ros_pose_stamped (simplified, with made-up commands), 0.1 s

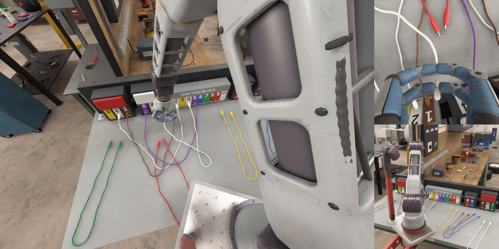R 584 429 87, -3 13 -99, -32 94 13, 0, tips 18 -7 130, 18 6 130, -18 10 129, -18 -11 129. Base. Head 16 55. Camera 242 210 594, 55 16 -82, 28 -96 0
pose: {position: {x: 0.5836, y: 0.4288, z: 0.0867}, orientation: {x: 0.164, y: -0.984, z: -0.066, w: 0.005}}
gripper: {position: 0.0000}
thumb: {thumb_x: 0.0177, thumb_y: -0.0068, thumb_z: 0.1299}
index: {index_x: 0.0184, index_y: 0.0059, index_z: 0.1300}
middle: {middle_x: -0.0184, middle_y: 0.0104, middle_z: 0.1286}
ring: {ring_x: -0.0184, ring_y: -0.0106, ring_z: 0.1291}
base: {forward: 0.0000, left: 0.0000, turn_left: 0.000}
head: {pan: 0.282, tilt: 0.962}

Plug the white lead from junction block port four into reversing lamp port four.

pose: {position: {x: 0.5659, y: 0.4678, z: 0.0637}, orientation: {x: 0.207, y: -0.975, z: -0.078, w: 0.009}}
thumb: {thumb_x: 0.0181, thumb_y: 0.0112, thumb_z: 0.1155}
index: {index_x: 0.0184, index_y: -0.0209, index_z: 0.1071}
middle: {middle_x: -0.0184, middle_y: -0.0158, middle_z: 0.1089}
ring: {ring_x: -0.0184, ring_y: 0.0159, ring_z: 0.1084}
base: {forward: 0.0002, left: 0.0001, turn_left: 0.000}
